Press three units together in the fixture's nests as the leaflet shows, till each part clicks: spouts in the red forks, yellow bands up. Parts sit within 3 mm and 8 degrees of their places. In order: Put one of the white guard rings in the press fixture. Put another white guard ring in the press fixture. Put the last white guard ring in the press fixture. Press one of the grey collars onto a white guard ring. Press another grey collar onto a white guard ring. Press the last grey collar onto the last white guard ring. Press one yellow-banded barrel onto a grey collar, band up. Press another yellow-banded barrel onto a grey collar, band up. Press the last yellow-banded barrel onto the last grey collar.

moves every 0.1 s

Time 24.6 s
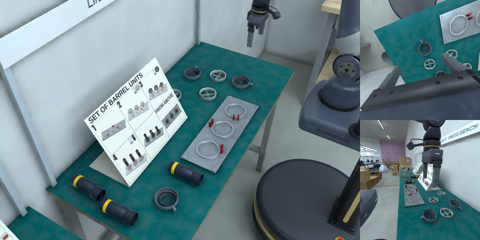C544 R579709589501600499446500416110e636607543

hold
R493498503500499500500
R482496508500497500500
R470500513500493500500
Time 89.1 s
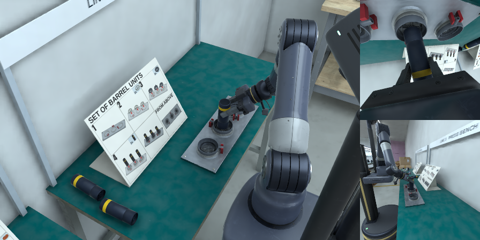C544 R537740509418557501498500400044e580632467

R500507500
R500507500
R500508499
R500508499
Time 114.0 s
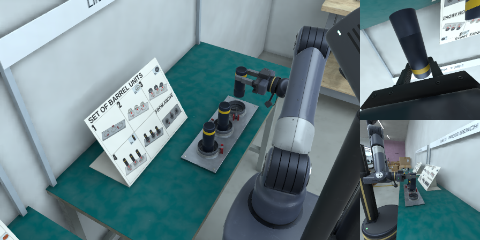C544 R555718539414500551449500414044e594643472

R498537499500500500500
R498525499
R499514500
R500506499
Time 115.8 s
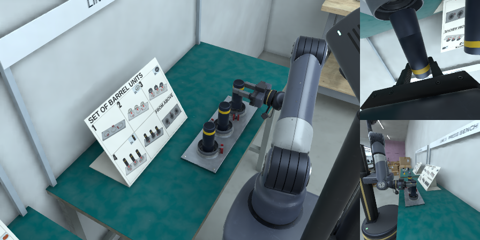C544 R554732538414500551449500414044e595653478

R499509500
R499511500
R500510500
R500509500
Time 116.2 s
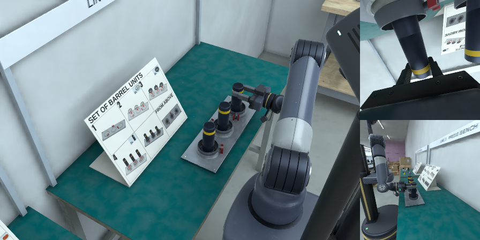C544 R554736539414500551449500414044e596657480

R500508499
R499506499
R499506499
hold
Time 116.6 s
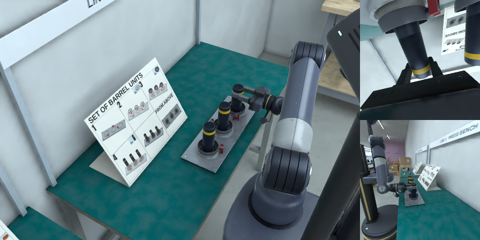C544 R554738539414499551449500414044e596659480

hold
hold
R499503499
R499501499499500499518
R499500499
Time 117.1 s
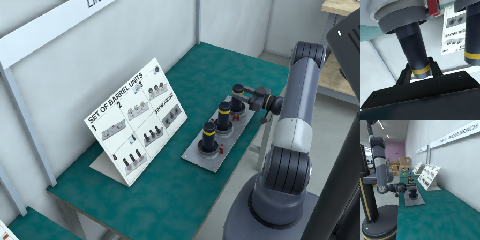C544 R554738539414499551449499414048e596659480

hold
hold
hold
hold
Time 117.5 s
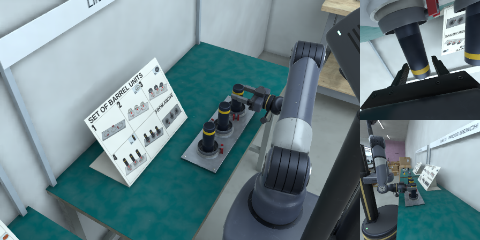C544 R554738539414500551449500414062e596658480

R500489499
R501478499501500500510
R504468496
R509462493500500500527
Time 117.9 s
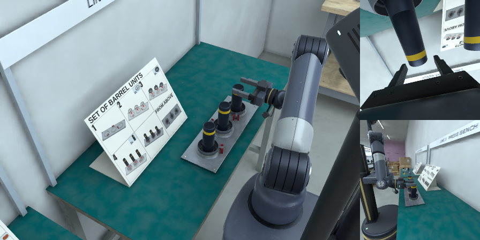C544 R555727538414500551449500414076e596651477

R517461489
R523464486500500500528
R526469483
R525474483500499500511
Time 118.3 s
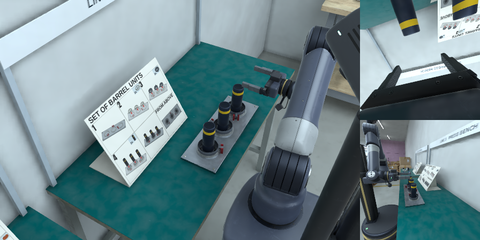C544 R566713532414500551449500414110e600638467

R520481487
R515487490
R508493495
hold
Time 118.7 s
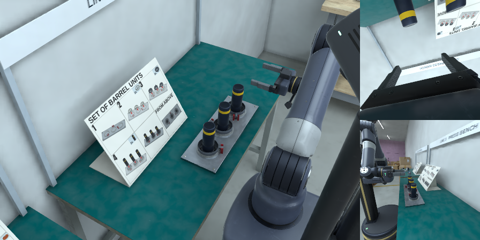C544 R571708528414500550450500414110e603634461

R499499500
hold
hold
hold
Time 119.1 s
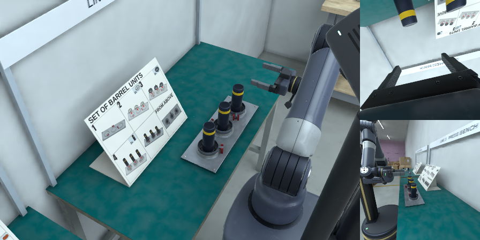C544 R571708528414500550450500414110e603634461

hold
hold
hold
hold
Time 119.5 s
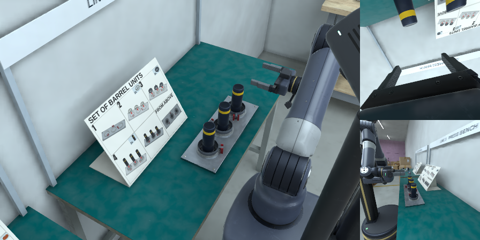C544 R571708529414500550450500414110e603634461

done
